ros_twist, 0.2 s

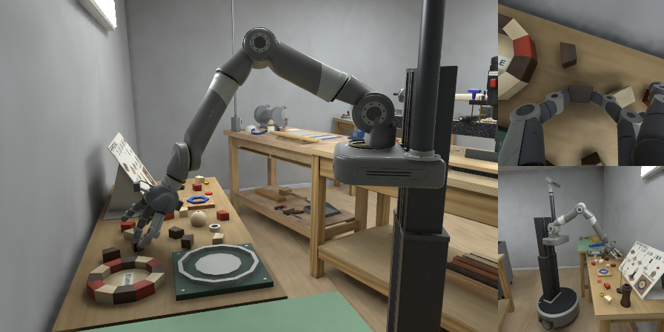R 718 260 912, 45 32 -84, 65 -76 6, 35, tips 0 -31 176, 30 119 162, 0 27 178, -30 118 162. Base. Camera 156 1220 1366, 22 -95 -22, -97 -22 -2

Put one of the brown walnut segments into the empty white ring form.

twist: {linear: {x: -0.012, y: 0.003, z: 0.061}, angular: {x: 0.00, y: 0.00, z: 0.00}}
gripper: {position: 0.020}
thumb: {thumb_x: 0.000, thumb_y: 0.000, thumb_z: 0.000}
index: {index_x: 0.000, index_y: -0.012, index_z: 0.009}
middle: {middle_x: 0.000, middle_y: 0.000, middle_z: 0.000}
ring: {ring_x: 0.000, ring_y: -0.010, ring_z: 0.005}
cmd_vel: {linear: {x: 0.000, y: 0.000}, angular: {z: 0.00}}
